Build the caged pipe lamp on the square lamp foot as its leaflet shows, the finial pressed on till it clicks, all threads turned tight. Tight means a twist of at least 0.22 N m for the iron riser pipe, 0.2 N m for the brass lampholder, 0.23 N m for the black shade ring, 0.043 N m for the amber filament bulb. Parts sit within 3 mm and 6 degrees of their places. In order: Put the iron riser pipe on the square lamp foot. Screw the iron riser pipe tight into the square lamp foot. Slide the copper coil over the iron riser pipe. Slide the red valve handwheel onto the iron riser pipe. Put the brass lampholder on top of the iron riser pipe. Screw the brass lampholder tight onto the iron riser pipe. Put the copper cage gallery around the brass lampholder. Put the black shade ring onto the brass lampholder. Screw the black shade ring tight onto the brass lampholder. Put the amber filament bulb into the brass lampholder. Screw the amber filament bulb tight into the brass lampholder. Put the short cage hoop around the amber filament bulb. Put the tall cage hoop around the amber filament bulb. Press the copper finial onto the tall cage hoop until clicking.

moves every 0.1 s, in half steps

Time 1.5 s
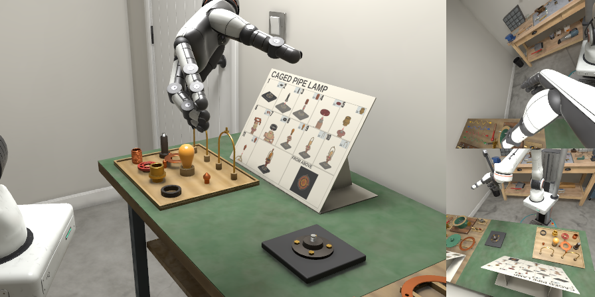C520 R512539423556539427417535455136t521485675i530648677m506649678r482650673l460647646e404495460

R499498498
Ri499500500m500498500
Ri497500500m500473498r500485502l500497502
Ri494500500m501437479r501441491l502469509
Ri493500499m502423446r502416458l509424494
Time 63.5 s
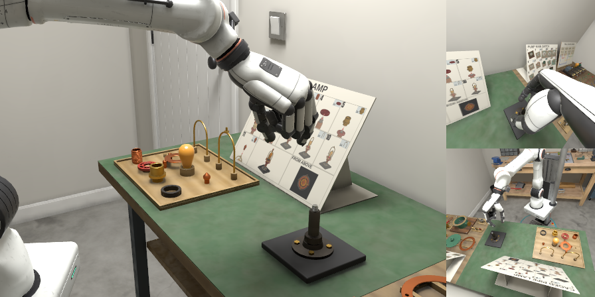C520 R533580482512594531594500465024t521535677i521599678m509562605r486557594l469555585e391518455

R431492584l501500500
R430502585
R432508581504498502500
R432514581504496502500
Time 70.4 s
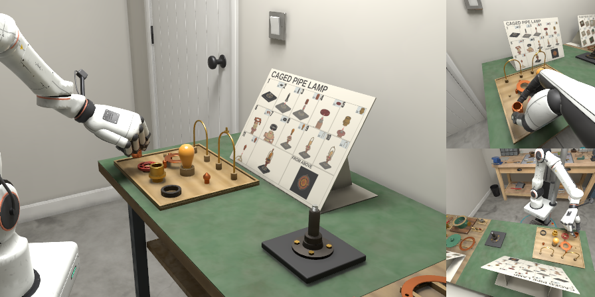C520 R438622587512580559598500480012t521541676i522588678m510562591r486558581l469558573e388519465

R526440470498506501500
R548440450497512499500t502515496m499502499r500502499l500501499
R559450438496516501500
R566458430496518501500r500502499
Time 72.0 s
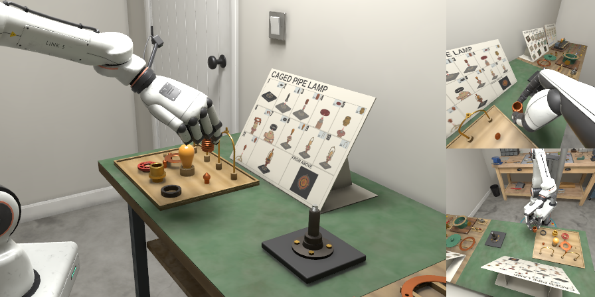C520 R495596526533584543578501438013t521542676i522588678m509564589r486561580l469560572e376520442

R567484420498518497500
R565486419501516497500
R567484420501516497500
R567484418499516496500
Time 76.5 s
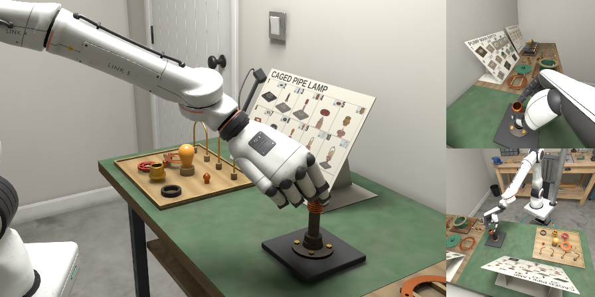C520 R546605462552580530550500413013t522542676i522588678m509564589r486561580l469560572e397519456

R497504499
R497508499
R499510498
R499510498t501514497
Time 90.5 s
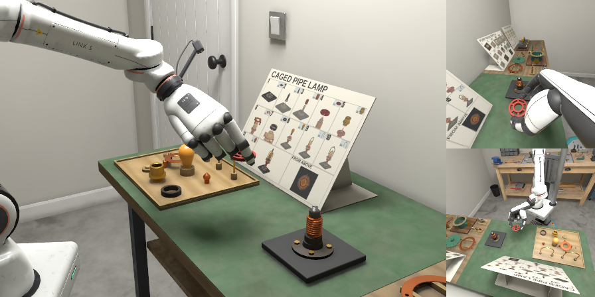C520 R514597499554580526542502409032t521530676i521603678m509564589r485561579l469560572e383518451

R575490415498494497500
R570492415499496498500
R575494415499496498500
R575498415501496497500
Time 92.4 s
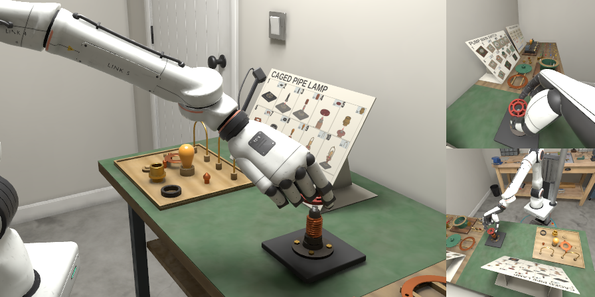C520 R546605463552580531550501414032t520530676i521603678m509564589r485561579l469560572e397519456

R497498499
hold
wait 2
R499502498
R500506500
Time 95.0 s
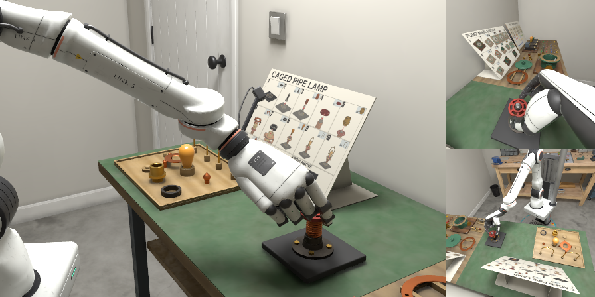C520 R546614463552580531551501414032t522530677i521603678m509564589r485561579l469560572e401519457

R497498499
hold
R500498500
hold
hold
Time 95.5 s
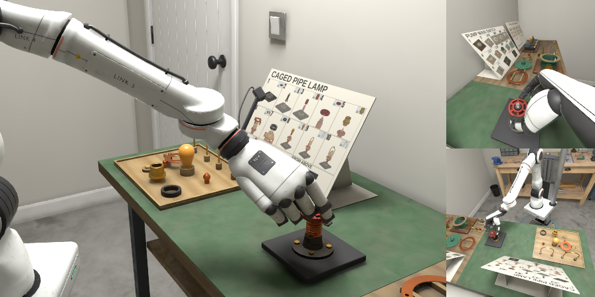C520 R546614463552580531551501414032t522530677i521604678m509564589r485561579l469560572e401519457

hold
Rt500508499i501493499
Rt500499500i500499500
Ri500501500
Rt500499500i500502500
Rt500498500i500502500
Rt500498500i500503500
Rt500491500i500507500m500499506r500498505l501498504
Rt500493500i500506500m500499508l500498504
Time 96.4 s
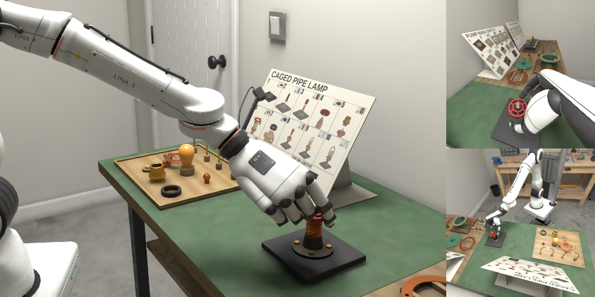C520 R546614463552580531551501414042t521523677i521610678m509563593r485560582l469558574e401519457

Rm500500508r500497509l501497508
Rm500500508r500499506l500499505
Rm500499507r500500505l500500504
Rm500499506r500500503l501500502
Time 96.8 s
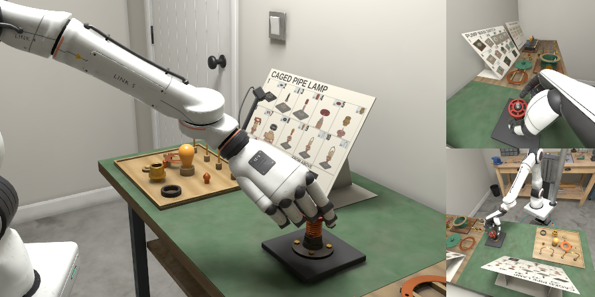C520 R546614463552580531551501414046t522520677i521612678m509562603r485558590l469557581e401519457

Rr500500503l501500502
Rr500500503l501500502
Rr500499502l500500502
Rr500499502
Rl501499501
R497486499l501499501
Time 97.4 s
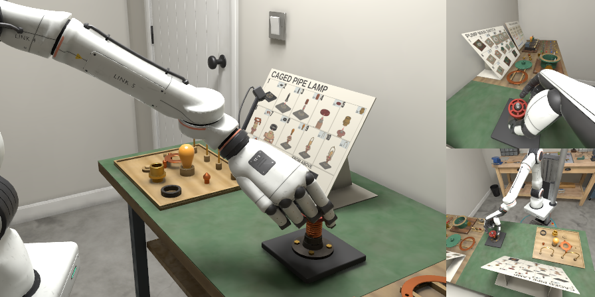C520 R546614463552580531551501414046t521520677i521612678m509562605r486557594l469556584e401519457

R497462499
R493436505500498500500t500506500i500495500m500500501
R485418513499496503500t500512500i500489500
R470422530497490507500t500503499i500498500m499500500
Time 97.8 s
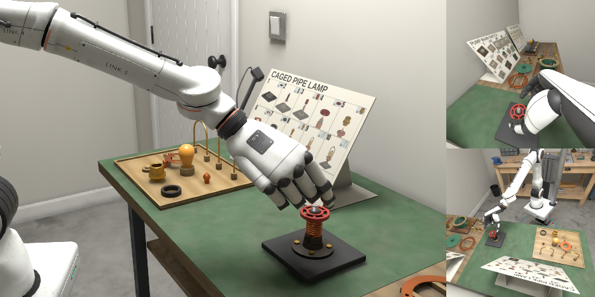C520 R545604463551580531551501414041t521523677i521610678m509562605r486557594l470556584e395518456

R450438551494482509500t500508499i501493500m500500497r500500497l500500498
R437458563491478511500t500503500i500497500m499500500r501500500l501500500
R431478569490476514500t500503500m500500501r500500501l500500501
R428494576490476514500i500498500r500500501
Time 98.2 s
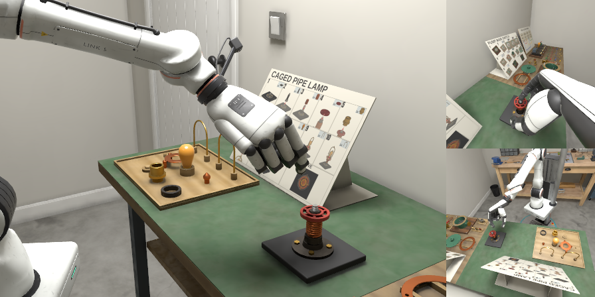C520 R532592477540586532563500422029t521531676i522603678m508562605r486557594l470555584e384518454

R427502577492474513500t500506499i500492499m500500498r500500498l500500498
R429506573492474513500t500501500i500499500m500500501r500500499l501500500
R429510573489476512500t500506499i500494499m500500498r500500498l501500499
R427512574489476512500t500498501i500502501m500500502r500500501l500500501
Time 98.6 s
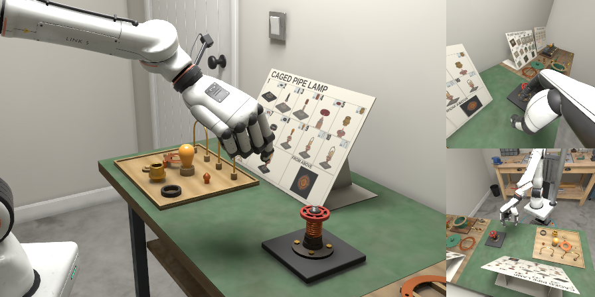C520 R516593494528591531575499434025t522534676i522599678m509561605r486557593l470555584e377519450

R427514574489474512500l500500501
R427516574489474512500
R427518574488474511500t500499500
R428518576488474511500
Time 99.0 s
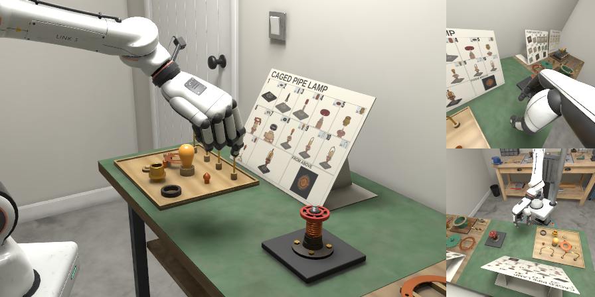C520 R502596508518595526585499447027t521532677i522601679m509561605r486557593l470555585e376519446

R430518575488476511500
R430520575488476508500
R427522574488476508500i499500499
R429524573487476509500
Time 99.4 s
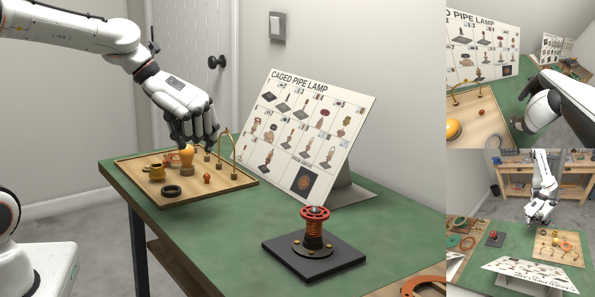C520 R484601526508598517593499464027t521532677i522601678m509561606r486557593l470555585e379519445

R430524575486476507500
R429526573487476506500
R429528573489476505500
R432534571489476505500
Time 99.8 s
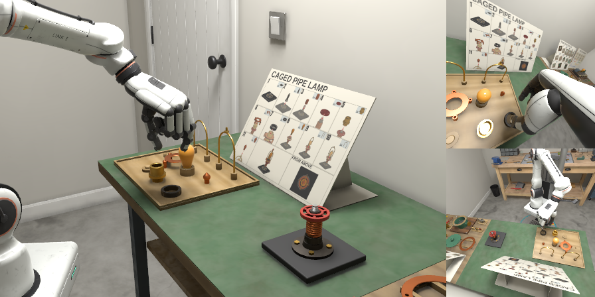C520 R468606542503600507598499481027t521532677i521601678m509561606r486557593l470555585e385518450

R438540565489478505500
R450542551491484504500
R475542527497492502500
R493534507
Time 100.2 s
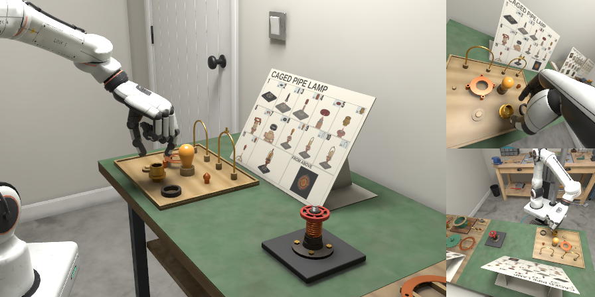C520 R458615553501600499600499492027t521532677i521601678m509561606r486557593l470555585e389518458

R499518498501498502500
hold
R499502498
hold
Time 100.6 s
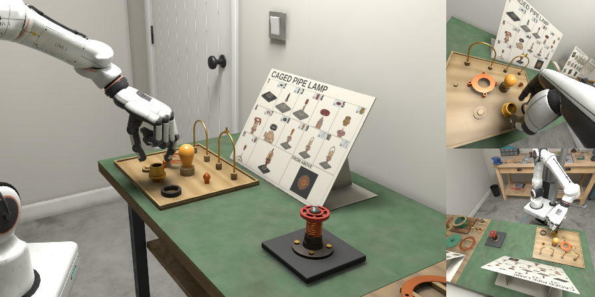C520 R457618553500600500600500493027t521532677i521601678m509561606r486557593l470555585e389518459

hold
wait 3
R502498496
hold
hold
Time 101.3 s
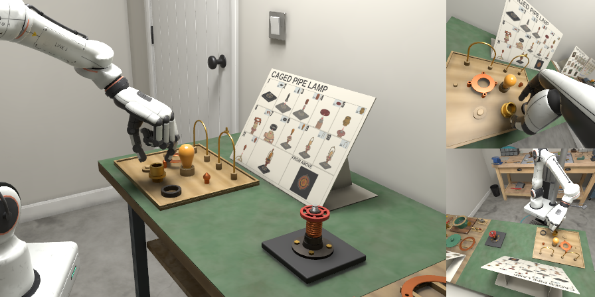C520 R458618553500600500600500493027t521532677i521601678m509561606r486557593l470555585e389518459

hold
R501508504
R501516509
R501522509
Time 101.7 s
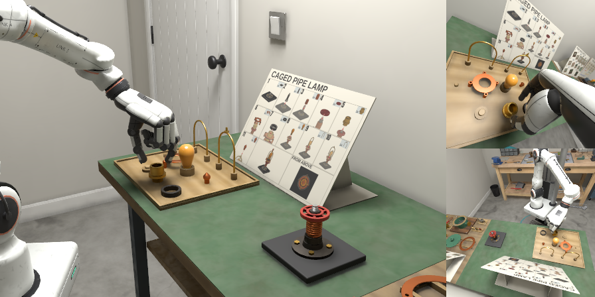C520 R458620554500600500600500493027t521532677i521601678m509561606r486557593l470555585e389518461

R499524506
R499522503
R500518500
R499514498
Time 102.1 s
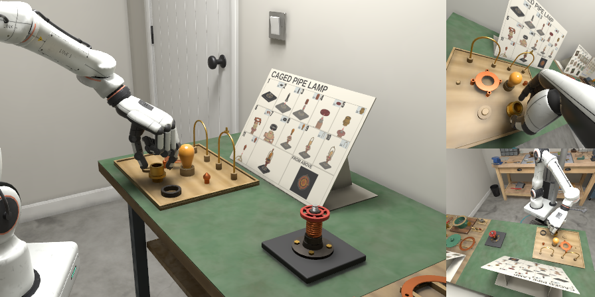C520 R458625555500600500600500493027t521532677i521601678m509561606r486557593l470555585e390519463

R499512498
hold
hold
hold
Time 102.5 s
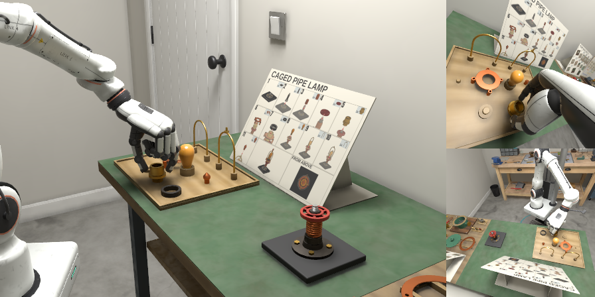C520 R458626555500600500600500493027t521532677i521601678m509561606r486557593l470555585e391519464

Rt500505500i500497500
hold
Rt500505500i500497500
Rt500504500i500496500
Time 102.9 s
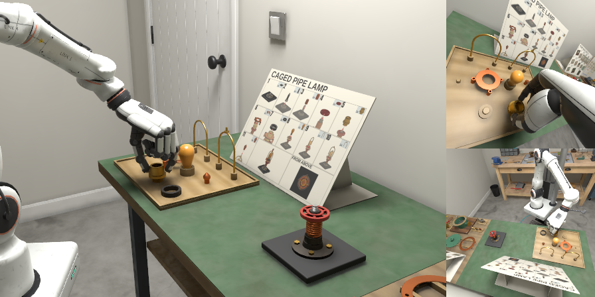C520 R458626555500600500600500493021t522537677i522598678m509561606r486557593l470555585e391519464

Rt500504500
Rt500499500i500496500
Ri500496500
Ri499500500
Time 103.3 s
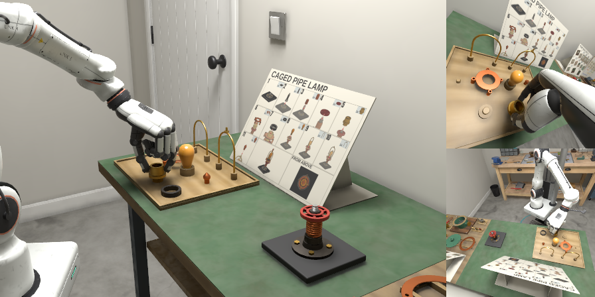C520 R458626555500600500600500493019t521538677i522595678m509561606r486557593l470555585e391519464

Rt500507499i500496499m500501499r500500499l500500499
Rt501513498i501491498m500500496r500500496l501500496
Rt501517496i502486496m500499495
Rt501514496m500500495r500500496l501501496
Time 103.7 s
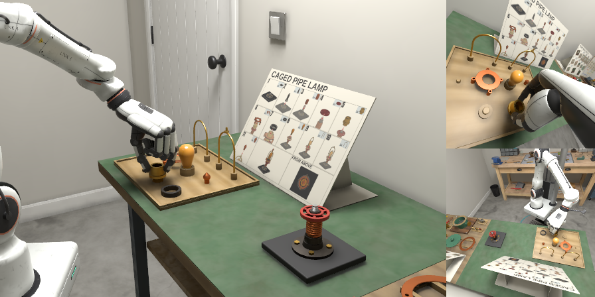C520 R458626555500600500600500493015t522541676i522594678m509561601r486557590l470556581e391519464

Rt501514496i502486496m500500495r500500496l501501496
Rm500500495r500500496
Rm500500496r500501496l500501497
Ri501486497m500500496r500501496l500501497
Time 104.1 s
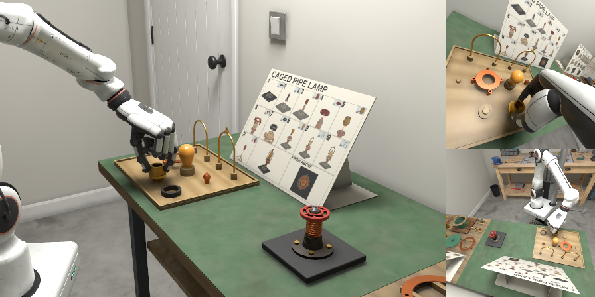C520 R458626555500600500600500493015t522541676i522594677m509562595r486557585l470557577e391519464

Rm500500496r499501496l500501497
R502492499m500500496r499501496l500501497
R501480497
R501464497t501514497m500502498r500502498l500501498
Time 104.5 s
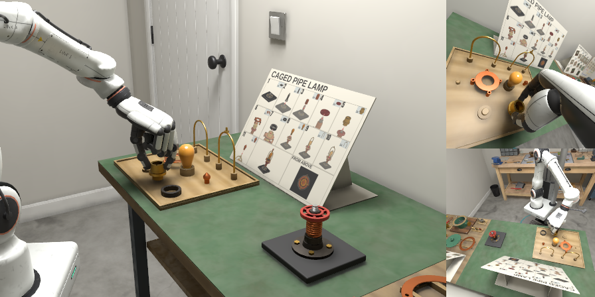C520 R458624555500600500600500493015t522541676i521594678m509562591r486558581l469558573e390519463

R502450496
R513442484
R534436465m500501499r499502499
R553436447
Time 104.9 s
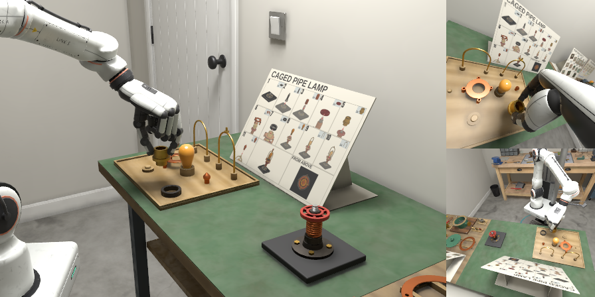C520 R461613551500600500600500493016t522541676i521594678m509564590r486560580l469559572e388518457

R561448436500502500500
R566456430500502500500
R569462428
R569468428499502498500
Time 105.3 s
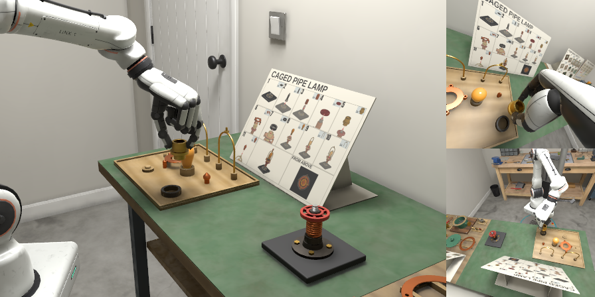C520 R477602535499600501600501492017t522541676i521594678m509564589r485561580l469559572e384518450

R571472427
R569474428499502498500
R571476427
R571478427
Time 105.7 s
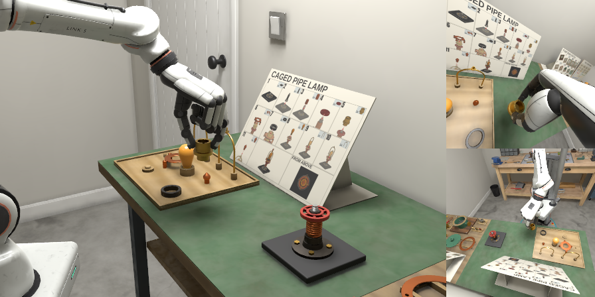C520 R493597519498600500600502492017t522541676i521594678m509564589r485561580l469559572e382518450

R571478427501502497500
R571478427501504497500
R571480427
R573482426498502497500
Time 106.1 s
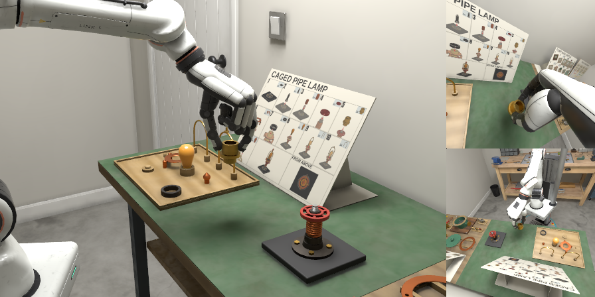C520 R509593503498600501600502490017t522541676i521594678m509564589r485561580l469559572e383518453

R571482427
R574482425498502497500
R573484426
R573486426499502498500
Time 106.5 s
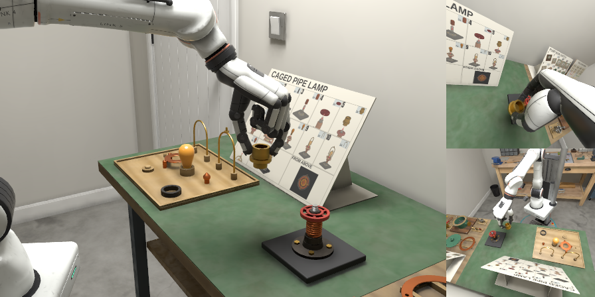C520 R525589487499600500599501489017t522541676i521594678m509564589r485561580l469559572e391518456

R571488427
R571492427
R573496423499504496500
R566508430
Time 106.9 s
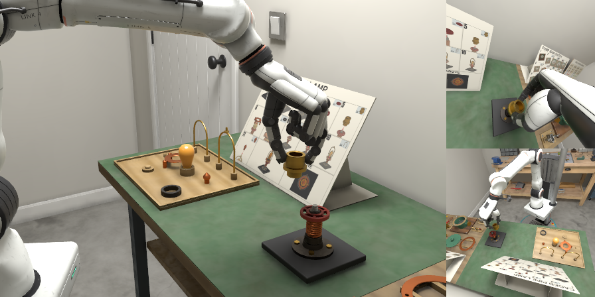C520 R538588473499600501599501488017t522541676i521594678m509564589r485561580l469559572e403519457

R559522440
R539534458
R516534481
R501528497
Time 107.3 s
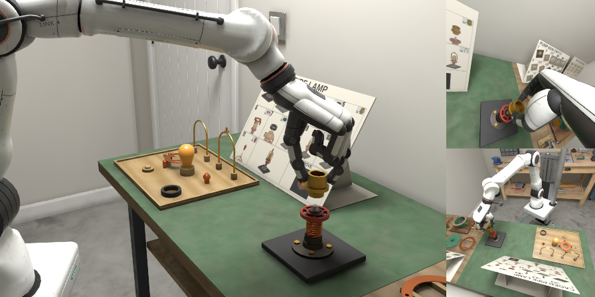C520 R548595463499600500599501488017t522541676i521594678m509564589r485561580l469559572e411521456

R497514502
R497504502
hold
hold
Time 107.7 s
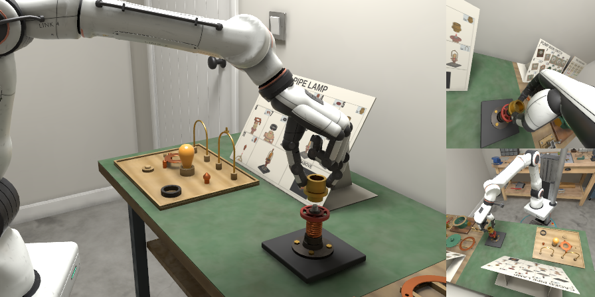C520 R547597463500600500599500487017t522541676i521594678m509564589r485561580l469559572e411521456

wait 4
R497496499
hold
hold
R497498499
hold
R499500498
R499502496t500514497
R500506493
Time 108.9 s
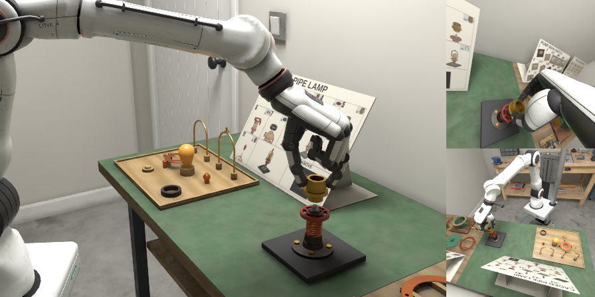C520 R548597463500600500599500487017t521541676i521594678m509564589r485561580l469559572e411521456

R498508494
R496508498
R497506499
R498504501
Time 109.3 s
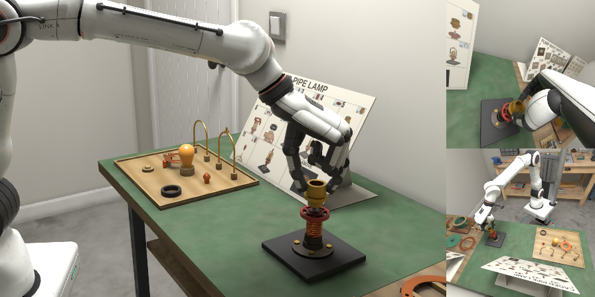C520 R548599463500600500599500487017t521541677i521594678m509564589r485561580l469559572e411521456

R497504499
R497504499
R499504498
R499504498
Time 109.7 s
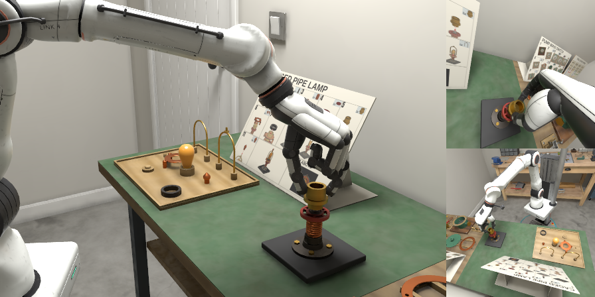C520 R548601463500600500599500488017t521541677i521594678m509564589r485561580l469559572e411521456

R497504499
R497502499
R499502498
R499498498
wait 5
Rt501511498i501489498m500500501r500500501l500500501
Rt500500499i500500499m500500502r500499502l500499502
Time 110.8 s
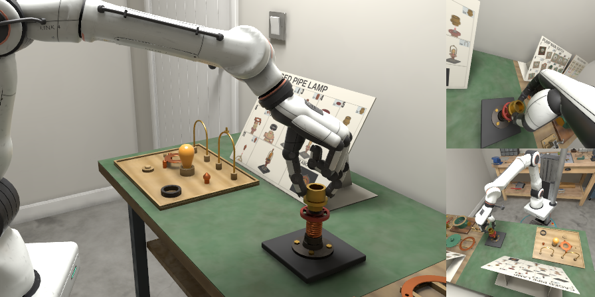C520 R547601463500600500599500487017t521540677i521594678m509564589r485561580l469559572e411521456

Rt500495500i501505500m500499504r500499503l501499503
Rt494496500i505504500m500500504r500499503l501499503
Rt486501500i513500500m500500504r500500503
Rt480507500i519493500m500500503l501500502
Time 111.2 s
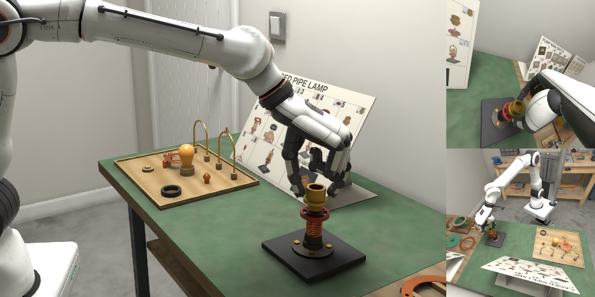C520 R548602463500600500599500487022t514536677i527597678m509564594r486559584l469558576e411521456

Rt482511500i517490500r500500502
Rt491511500i508490500m500500502l501500502
Rt502512500i499489499r500499502
Rt510513499i494488497
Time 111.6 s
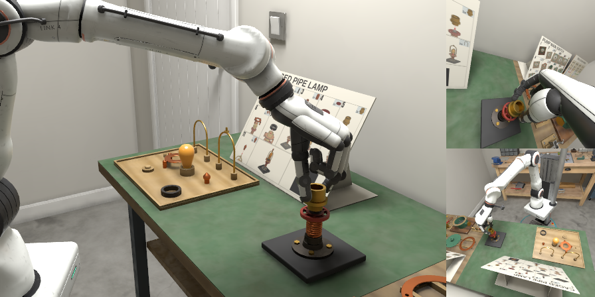C520 R548602463500600500599500488004t498549677i543586678m509563597r486559586l469558578e411521456

Rt512508500i494490497m500500501l500500501
Rt511506500i494491497r500500501
Rt511505499i493492497m500500501
Rt512506499i492493497
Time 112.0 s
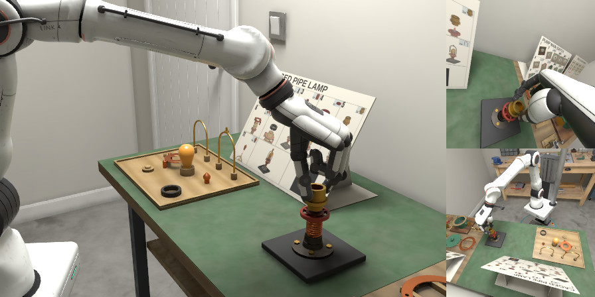C520 R548602463500600500599500488004t502549677i541586678m509563597r486559587l469558579e411521456

Rt514506498i491493496m500500501
Rt515507498i491492496
Rt516508497i491491496l501500501
Rt515510497i492490497
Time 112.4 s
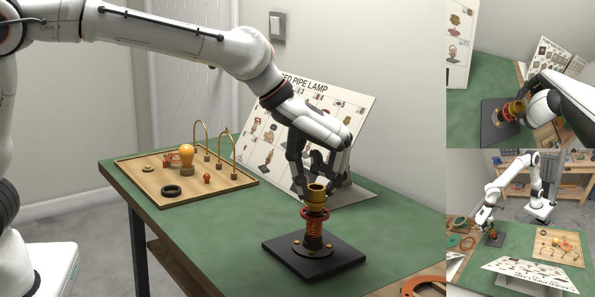C520 R548602462500600500599500488014t511543677i530592678m509563598r486559588l469558579e411521456

Rt513512497i493489497
Rt507499500i495501500
Rt504497500i498503500
Rt502496500i499505500
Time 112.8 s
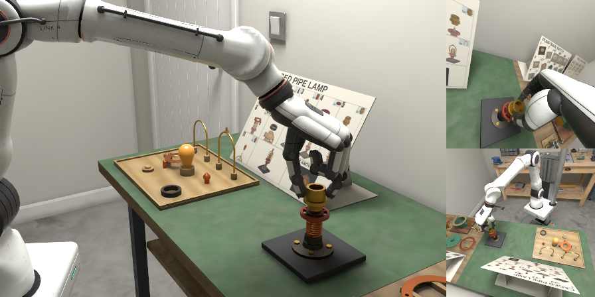C520 R548602462500600500599500488019t520539677i522595678m509563598r486559588l469558580e411521456

Rt498497500i502503500
Rt490500500i510500500r500500501
Rt482505500i517495500
Rt480510500i519490500
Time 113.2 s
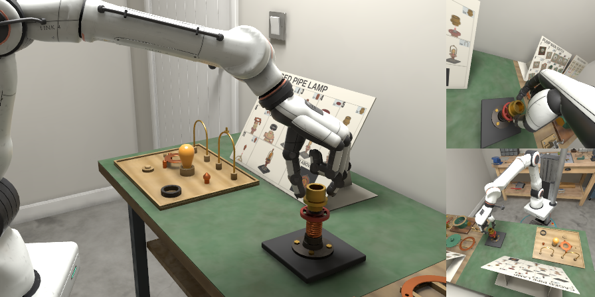C520 R548602463500600500599500488022t514537677i529597678m509563598r486559588l469558580e411521456

Rt487511499i512490499
Rt498512499i502490499
Rt507513499i495489498
Rt510512499i493488497
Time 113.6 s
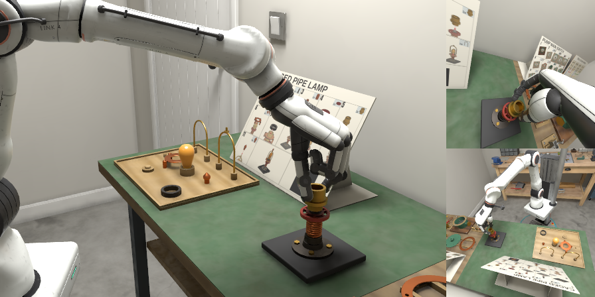C520 R548602463500600500599500488003t499550677i543586678m509563598r486559589l470558580e411521456

Rt511507500i494491497
Rt512506500i494492497
Rt513505499i493492497
Rt513506498i491492496
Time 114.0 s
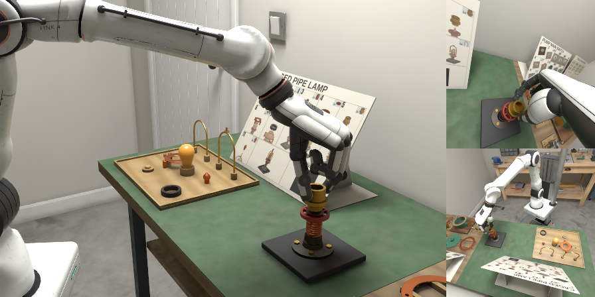C520 R548601463500600500599500488006t503548677i539587678m509563598r486559589l470558580e411521456

Rt514506498i490492497
Rt515508497i491492496
Rt515510497i492491497
Rt514512497i493489497
